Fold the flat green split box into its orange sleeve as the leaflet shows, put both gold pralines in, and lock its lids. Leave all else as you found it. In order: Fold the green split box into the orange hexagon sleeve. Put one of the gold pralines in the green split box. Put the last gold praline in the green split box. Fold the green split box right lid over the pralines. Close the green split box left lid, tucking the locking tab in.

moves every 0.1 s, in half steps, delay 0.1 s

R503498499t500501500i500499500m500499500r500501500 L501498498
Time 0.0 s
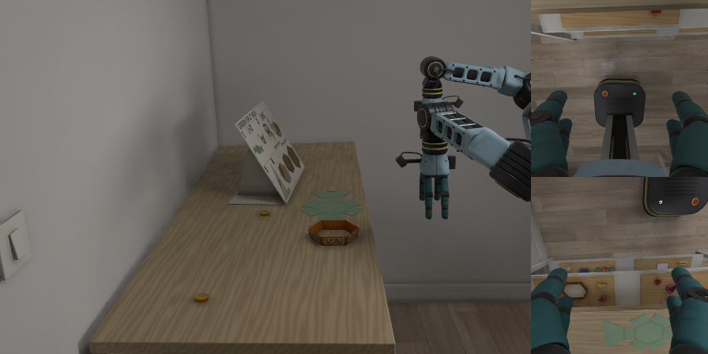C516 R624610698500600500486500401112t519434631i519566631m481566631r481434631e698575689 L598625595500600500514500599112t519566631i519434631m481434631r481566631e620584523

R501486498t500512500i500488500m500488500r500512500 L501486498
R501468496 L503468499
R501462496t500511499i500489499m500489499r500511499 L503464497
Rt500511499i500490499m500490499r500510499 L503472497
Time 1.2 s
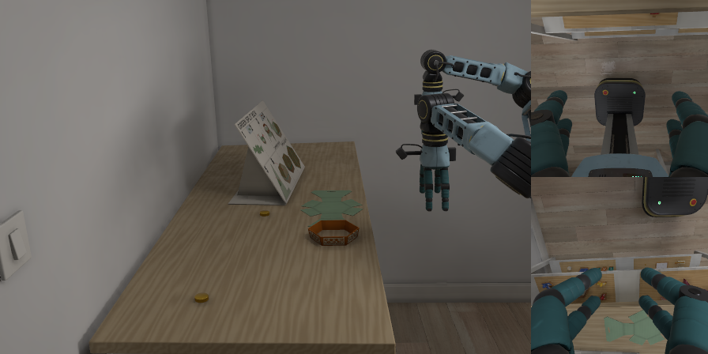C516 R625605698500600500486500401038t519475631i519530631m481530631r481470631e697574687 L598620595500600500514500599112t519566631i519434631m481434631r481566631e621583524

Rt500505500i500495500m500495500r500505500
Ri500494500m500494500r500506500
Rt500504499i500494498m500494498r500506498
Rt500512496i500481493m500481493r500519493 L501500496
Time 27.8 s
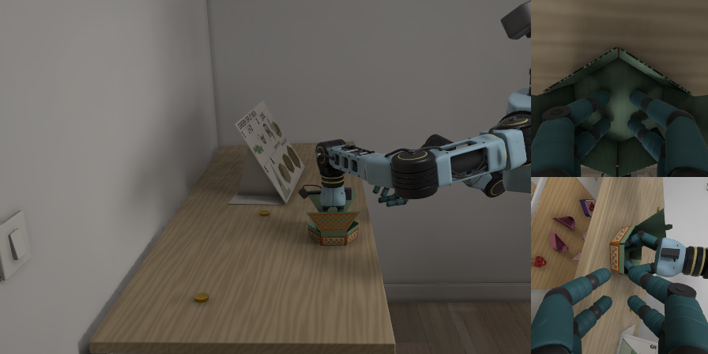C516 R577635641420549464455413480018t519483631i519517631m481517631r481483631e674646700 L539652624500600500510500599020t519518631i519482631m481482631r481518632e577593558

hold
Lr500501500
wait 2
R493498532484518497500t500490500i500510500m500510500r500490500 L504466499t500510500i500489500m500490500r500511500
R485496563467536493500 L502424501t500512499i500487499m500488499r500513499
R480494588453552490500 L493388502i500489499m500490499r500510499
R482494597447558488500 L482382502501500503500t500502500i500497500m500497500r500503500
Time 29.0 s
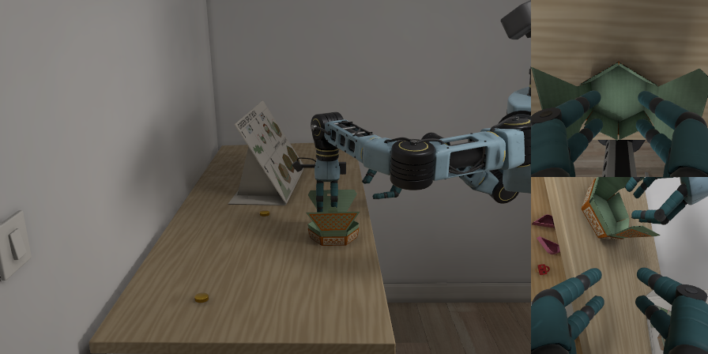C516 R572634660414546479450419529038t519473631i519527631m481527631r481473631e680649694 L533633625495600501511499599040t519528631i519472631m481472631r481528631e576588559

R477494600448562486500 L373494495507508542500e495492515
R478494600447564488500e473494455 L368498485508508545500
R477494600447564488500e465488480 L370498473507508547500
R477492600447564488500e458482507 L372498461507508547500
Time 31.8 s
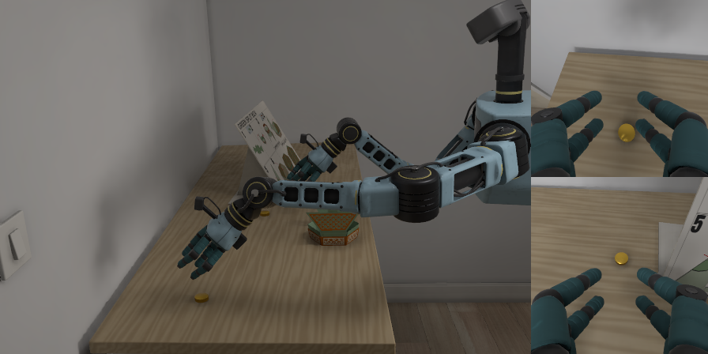C516 R518631673427568503504499600038t519473631i519527631m481527631r481473631e621638674 L454631544427568503504500600039t519527631i519473631m481473631r481527631e570591524

hold
hold
hold
hold
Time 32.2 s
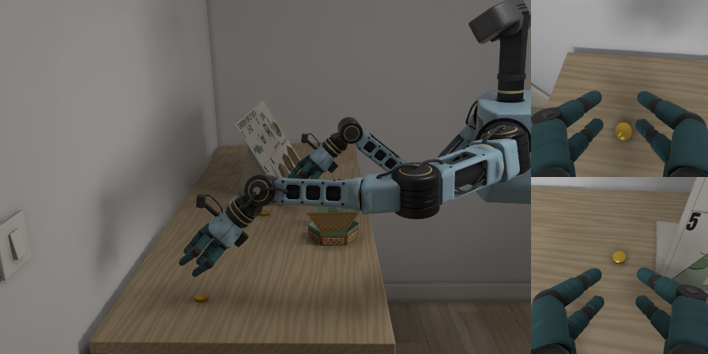C516 R518631674427568503504499600038t519473631i519527631m481527631r481473631e620638674 L454631544427568503504500600039t519527631i519473631m481473631r481527631e570591525

hold
hold
hold
hold
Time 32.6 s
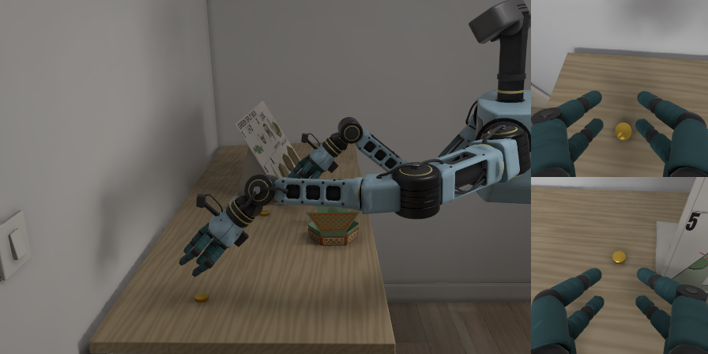C516 R518631674427568503504500600038t519473631i519527631m481527631r481473631e620638674 L454631544427568503504500600039t519527631i519473631m481473631r481527631e570591525

hold
R468516502 L504522506
R431532504 L505548510
R401546504 L504572514
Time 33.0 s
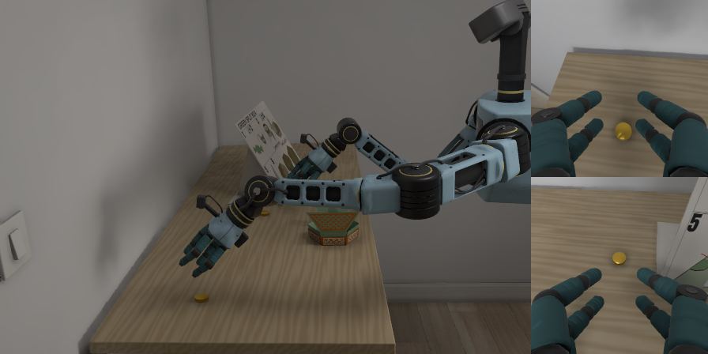C516 R516632674427568503504500600038t519473631i519527631m481527631r481473631e620638674 L455632544427568503504500600039t519527631i519473631m481473631r481527631e570591525

R391552505 L502578513
R389552502 L503566510
R396550502 L504550506
R427544503 L505538504
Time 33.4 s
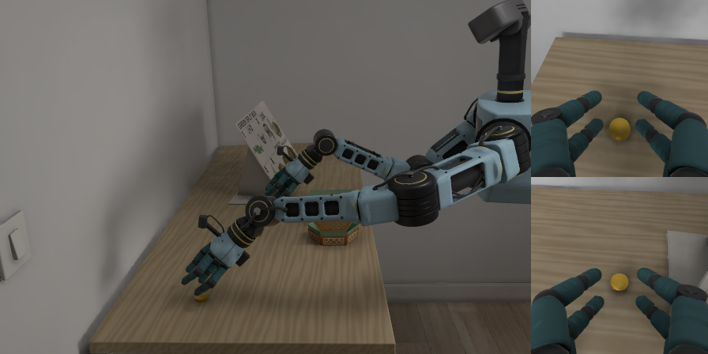C516 R498641674428569503504500600038t519473631i519527631m481527631r481473631e612629674 L454644546427568503504500600039t519527631i519473631m481473631r481527631e569596527

R461538502 L506532502
R489536502 L506520502
R499532502499500502500
R504524501 L504502501
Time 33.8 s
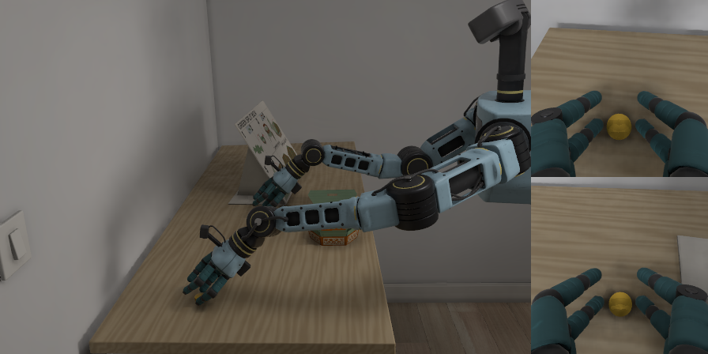C516 R490647674427569503504500600038t519473631i519527631m481527631r481473631e606622674 L454649546427568503504500600039t519527631i519473631m481473631r481527631e569598528

hold
hold
L504498501
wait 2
Rt500504500i500495500m500495500r500504500 Lt500496500i500505500m500505500r500495500
hold
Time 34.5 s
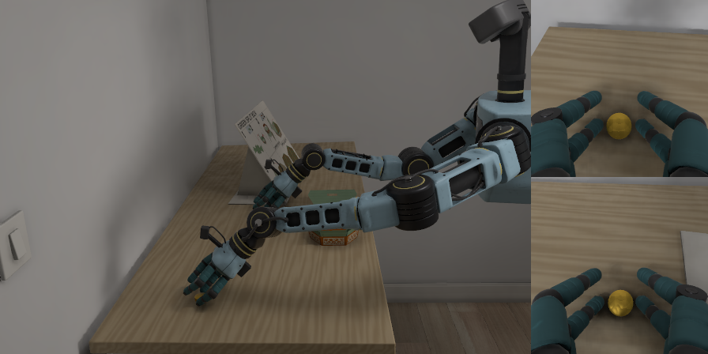C516 R490649674427568503504500600038t519473631i519527631m481527631r481473631e607623674 L455649546427568503504500600039t519527631i519473631m481473631r481527631e569598528

Rt500504500i500495500 Lt500495500i500505500m500505500
Rt500504500i500496500m500495500r500504500 Lt500498500i500501500m500502500
Ri500494499m500494499r500506499 Lt500493498i500511497m500511497r500489497
Rt500512496i500481493m500480493r500520493 Lt500484494i500525490m500525490r500475490
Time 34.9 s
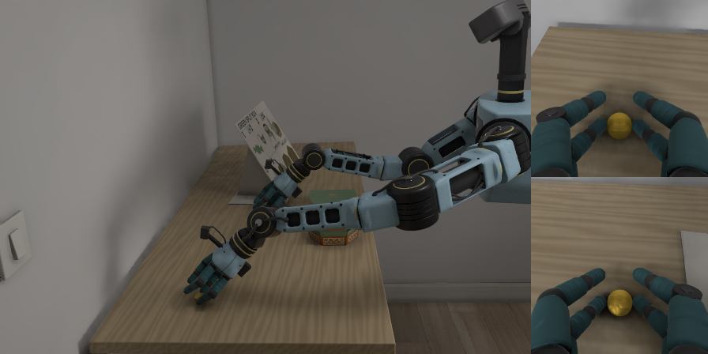C516 R490649674427568503504500600027t519478631i519521631m481523631r481477631e607623674 L455649546427568503504500600028t519522631i519478631m481477631r481523631e569598528

Rt500520492i500469485m500468485r500532485 Lt500477490i500535482m500536481r500464482
Rm500469485r500531485 Lt500486494i500522488m500531485r500470485
Rt500491504i500514505m500500501r500500501 Lt500512505i500483507m500500501r500501501
Ri500518507m500501501 Li500481507
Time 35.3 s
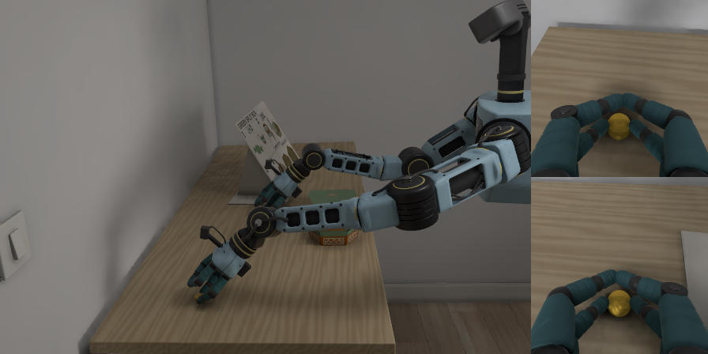C516 R490649674427568503504500600000t519491626i519502624m481519630r481480630e607622674 L455649546427568503504500600000t519508626i519498624m481480630r481519630e569598528

Rm500501501 Lm500500501
Li500492503r500499501
R502498501m500499500r500502500 L502496501m500502500
R502492501r500503500 L501490503
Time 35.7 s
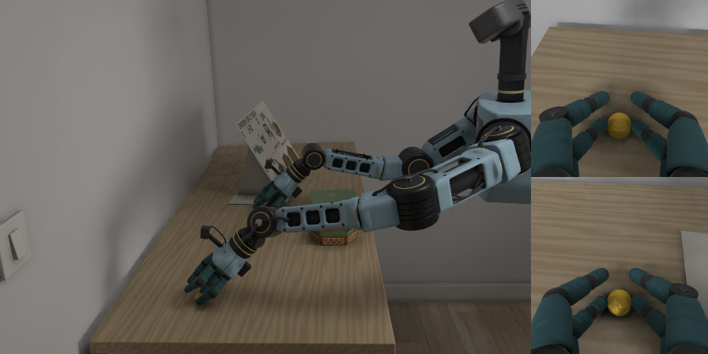C516 R490649674427568503504500600022t519480631i519519631m481522631r481478631e607622674 L455649546427568503504500600024t519520631i519480631m481478632r481522632e569598528

R502480501m500498500 L501478503m500503500r500498500
R502462501e492488510 L502462501m500503499
R505452480499500497500m500497500r500504500e487478508 L504436501r500497499
R511452443499500489500e479466499 L504410501m500503499
